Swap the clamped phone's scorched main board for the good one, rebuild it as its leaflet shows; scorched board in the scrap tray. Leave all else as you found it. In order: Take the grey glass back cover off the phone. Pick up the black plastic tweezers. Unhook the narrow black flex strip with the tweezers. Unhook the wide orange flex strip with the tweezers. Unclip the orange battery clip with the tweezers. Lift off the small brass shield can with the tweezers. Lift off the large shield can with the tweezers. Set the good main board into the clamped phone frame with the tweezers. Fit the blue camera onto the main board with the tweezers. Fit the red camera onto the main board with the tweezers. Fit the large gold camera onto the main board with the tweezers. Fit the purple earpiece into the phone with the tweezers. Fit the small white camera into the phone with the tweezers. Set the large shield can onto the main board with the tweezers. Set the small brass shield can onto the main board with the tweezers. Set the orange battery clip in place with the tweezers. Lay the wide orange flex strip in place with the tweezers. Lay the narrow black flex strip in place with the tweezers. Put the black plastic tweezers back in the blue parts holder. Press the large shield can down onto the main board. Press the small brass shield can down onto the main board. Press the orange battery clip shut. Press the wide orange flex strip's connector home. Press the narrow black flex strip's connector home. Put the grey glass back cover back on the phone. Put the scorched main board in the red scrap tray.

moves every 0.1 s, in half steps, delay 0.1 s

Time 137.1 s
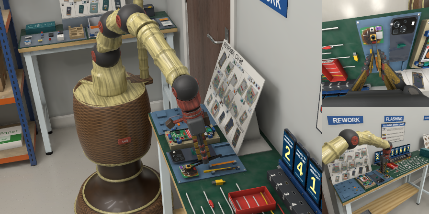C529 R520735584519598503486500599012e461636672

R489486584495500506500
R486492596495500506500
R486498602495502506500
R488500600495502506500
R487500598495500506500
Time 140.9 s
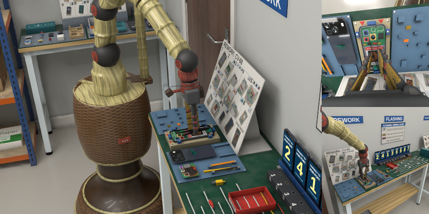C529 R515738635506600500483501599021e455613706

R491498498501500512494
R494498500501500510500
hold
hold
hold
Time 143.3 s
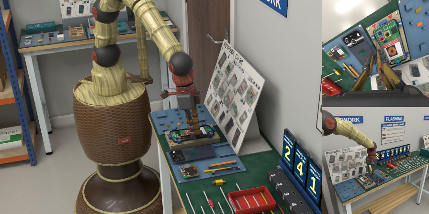C529 R513733616514599498525499597011e454616698

R487490441494540487500
R489490443494540487500
R487490441493540490500
R486492444493540490500
R484492446491542490500
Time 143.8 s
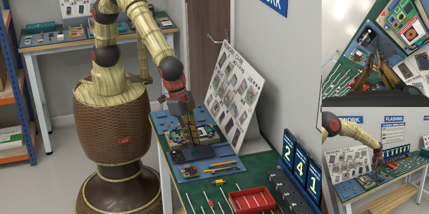C529 R510731600521597486559498581011e451618693

R482492447489542491500
R484492446489540491500
R483494449490540493500
R482494451488540493500
R482496453488540493500
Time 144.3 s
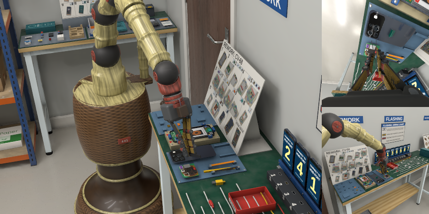C529 R506731585521593470585498552011e450619690

R483500457488538495500
R485506465489534497500
R488510472489528499500
R489510483491522498500
R491508492494516500500
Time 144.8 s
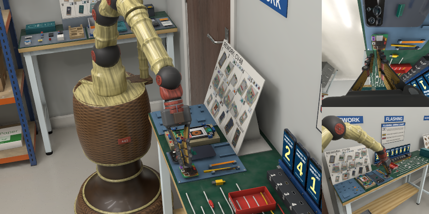C529 R503733574513589456597498524011e452621688

R494506500496510499500
R496502501498506499500
hold
hold
hold
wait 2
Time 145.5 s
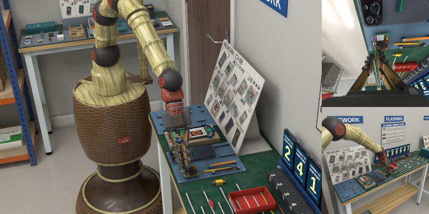C529 R502735574510588453599498517011e453623688

R499500502500498500500
R501504504
R499504502501498502500
R499502502
hold
hold
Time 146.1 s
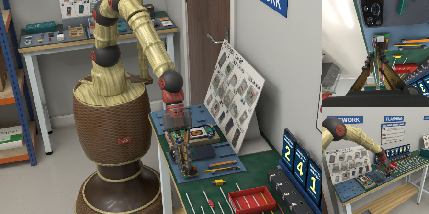C529 R502736574510588454598499518011e453623688

hold
hold
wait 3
R498496501501500498497
R498496501501500498497
R496496501500500500504
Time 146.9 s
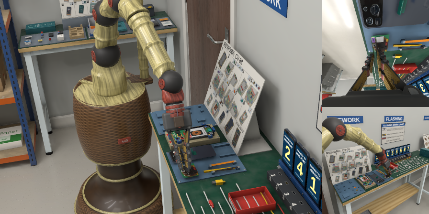C529 R502736574511588454598498518011e453623688

hold
hold
R498496501
R498496501500500500508
hold
hold
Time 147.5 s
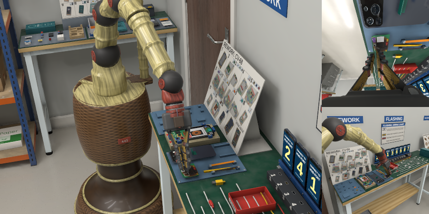C529 R502736574510588454598498518008e453623687

hold
hold
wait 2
R498492501
R499486502
R496476509
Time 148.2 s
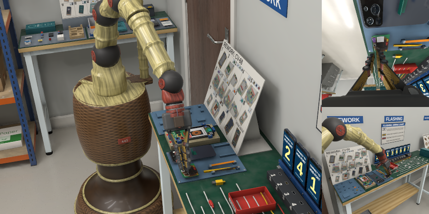C529 R502736574510588454598498518008e453623688

R495470520501500504500
R494470543502500506500
R494480564502500508500
R491488584505500509500
R490496595506500513500
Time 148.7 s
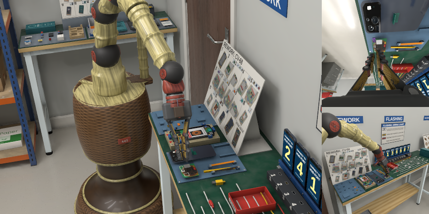C529 R502730585506589455598502518008e451616698

R489500597506500513500
R489502599506500513500
R489500597505500511500
R490500593505500511500
R489500584505500511500
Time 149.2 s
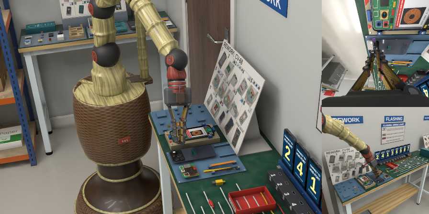C529 R500730608498591458598511519008e449611710

R492502571505500509500
R493506554504500507500
R495508539
R497508524
R496506509501500502500
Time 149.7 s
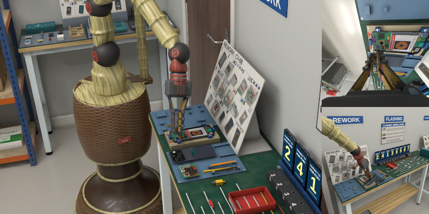C529 R498732626491591460596518520008e448608718

hold
R498500501
hold
R499496502
hold
hold
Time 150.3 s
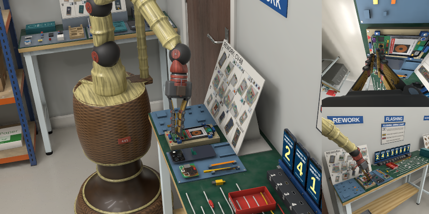C529 R498733627490591460596519520008e448609718

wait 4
R496500501
R496502499499502498500
R496502499
R498502501
R500500500
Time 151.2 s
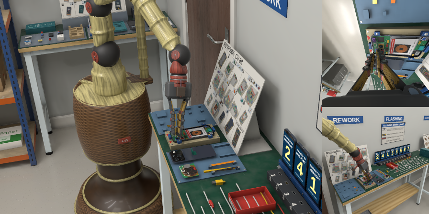C529 R498734626491591460597518519008e448609718

R503498497498500501510
R501496498498500501504
R500496500500500500500
R499496502
hold
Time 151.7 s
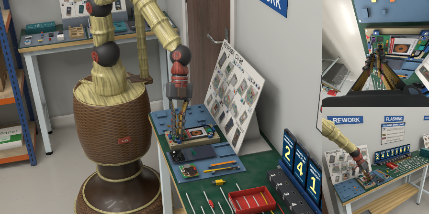C529 R499734626490591460596519519011e449609717

hold
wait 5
R498490501
R498484501
R502480493499492498500
R504480486499482496500
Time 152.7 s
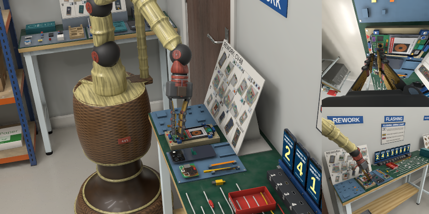C529 R499733626491591460596519519012e448609718

R509484474499474496500
R511488466498466494500
R515492458498460492500
R514494454497456490500
R514494454497456490500
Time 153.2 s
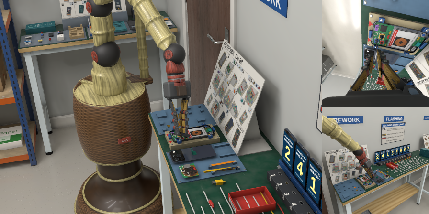C529 R502730618505591458589515543012e446608716

R512494455500458492500
R510492455500458492500
R510494457500458492500
R508494458500458492500
R510494455500456492500
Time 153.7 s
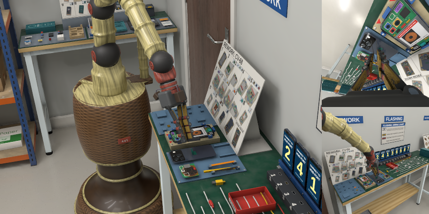C529 R506730606527589465566509575012e445609706

R509494454501454489500
R507494454503454489500
R505494455504454491500
R504496457502454493500
R504500457502454493500
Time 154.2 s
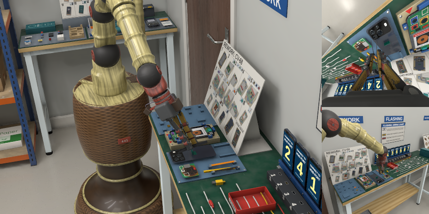C529 R508729593546587482530504595012e444618691

R504502457504456493500
R501504460504462493500
R499510469505468494500
R498512480503474495500
R499514488501480496500
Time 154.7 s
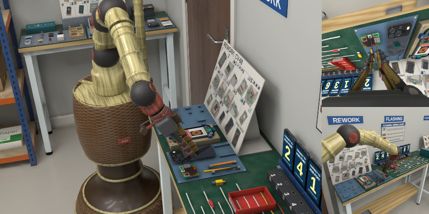C529 R510731582553585505493499600012e445632672

R499510496501486498500
R498506501
R499502502500498500500
hold
hold
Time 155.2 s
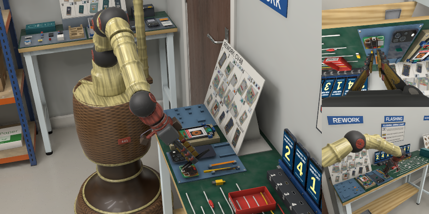C529 R510734580553584512481498598012e445638667

hold
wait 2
R499500502499500498500
R498502501
R498502501
R498502501
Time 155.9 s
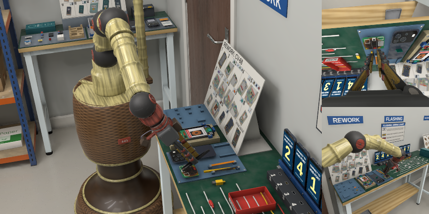C529 R510735580554584512481498598012e445638666

hold
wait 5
R499496502500500500495
hold
hold
hold
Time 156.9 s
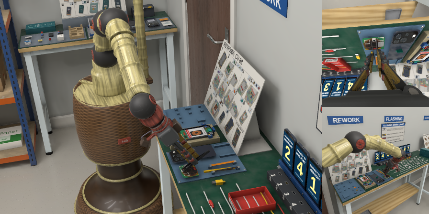C529 R510735580554584512481498598012e445639666

hold
hold
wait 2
R498492501499500498496
R497486503
R497476511498500501500
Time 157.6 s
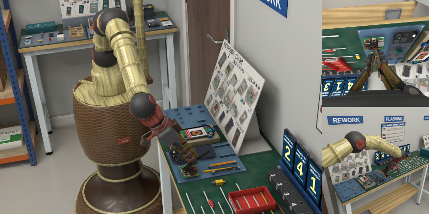C529 R510735580554583512481498598007e445639666

R496470522497500503509
R495470545493500506500
R493478569492500507500
R492488588490502507500
R489494597490502509500
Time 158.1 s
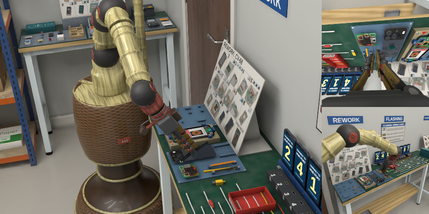C529 R509730589552585507482503598007e444628677

R488500601488500510500
R490500601488500510500
R490500601490500509500
R489500597490500509500
R490502586492500507500
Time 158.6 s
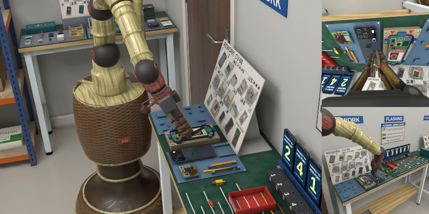C529 R507730616545589496483513598008e441613701

R490502574493500506500
R491504555495500506500
R495506539497500503500
R496508522498500501500
R497506511
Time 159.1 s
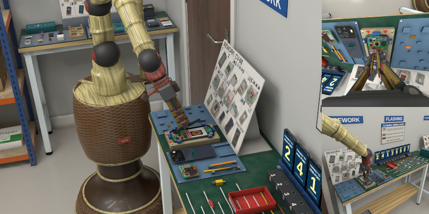C529 R505732634540591490483519597008e438608716

R499502502500500500500
R498498501
hold
hold
hold
hold
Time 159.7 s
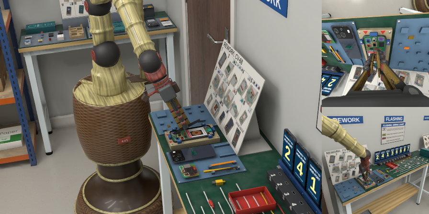C529 R505733635540591489483519597008e438608717

hold
R499498502
R499500502500498500500
R497502503
R496502501
R499500504
R502498506500500500510
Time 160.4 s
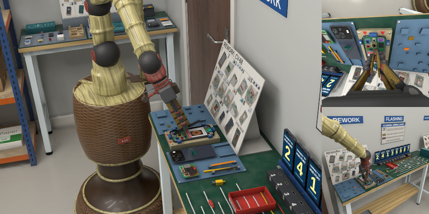C529 R505734635540591490482519597008e438608716

R502496506500500500504
hold
hold
hold
hold
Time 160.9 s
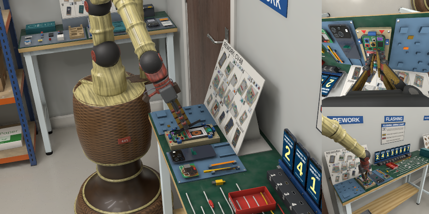C529 R505734636540591490482519597008e438608717

hold
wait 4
R498494501
R498490501
R496490501506500498500
R496492501512502499500
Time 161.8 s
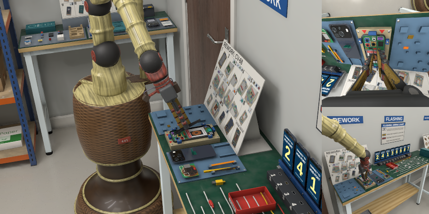C529 R506733636540591490482518597012e438608717

R496492501516502497500
R496492501522502496500
R494490500527502494500
R493490498529502493500
R494492500529502492500
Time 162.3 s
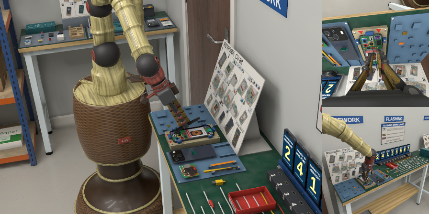C529 R505732635543590507484499599012e439609710

R494492500528502490500
R494494500526502490500
R493496498521502492500
R493500498515502494500
R496500499511500495500
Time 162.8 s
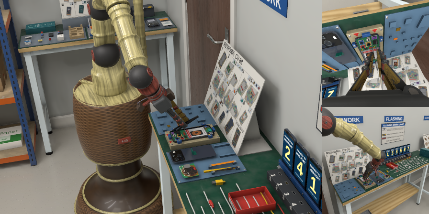C529 R503731635550583526485478596012e440614699

R498502501506500498500
R498502501
R498500501
R498498499
hold
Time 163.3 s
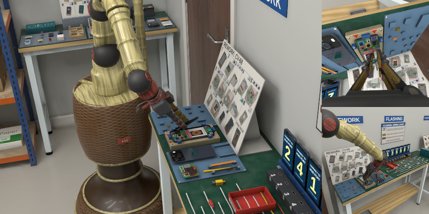C529 R503732635551581529485475596012e440616695

R498496499
R498496499
hold
R499496498
hold
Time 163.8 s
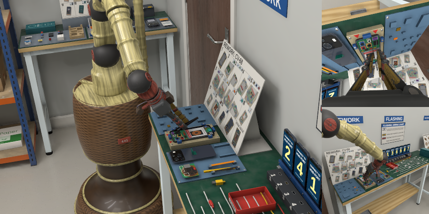C529 R503732634551581529485475596012e440616695

R498498501
R497496503
R497492503
R497488503
hold
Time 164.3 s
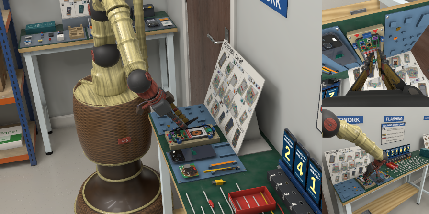C529 R503732634551581529485475596012e440616695

R498494501
hold
hold
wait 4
R498492501
R498490501
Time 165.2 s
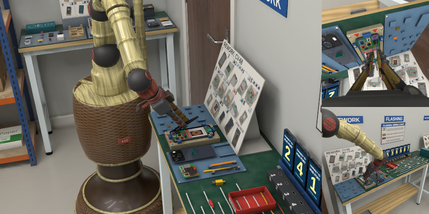C529 R503731634551581529485475596012e440616696

R498490501496500499500
R501494502489500499500
R502494501482500497500
R502494501478500496500
R502494499476500497500
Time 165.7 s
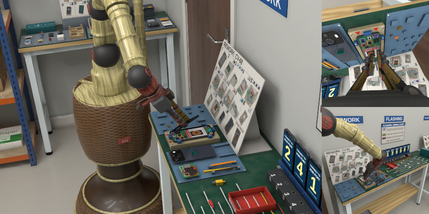C529 R504730634552582523485482597012e439614699

R504496499474500495500
R506498498471500494500
R502500501472500491500
R501500502475500493500
R498502501479500494500
